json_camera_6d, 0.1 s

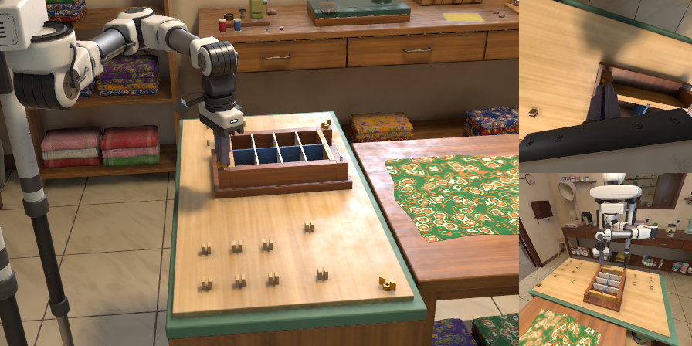R -79 -33 1442, 3 89 46, -53 -38 76, 3. Base. Camera 743, -2 -88 -46
{"arm": {"position": [-0.079, -0.033, 1.442], "rotation": [-0.845, 0.269, -0.462, -0.534, -0.379, 0.756], "gripper": 0.003}, "base": [0.000, 0.000, 0.000]}

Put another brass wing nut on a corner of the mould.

{"arm": {"position": [-0.079, -0.032, 1.443], "rotation": [-0.842, 0.271, -0.466, -0.538, -0.378, 0.753], "gripper": 0.039}, "base": [0.000, 0.000, 0.000]}
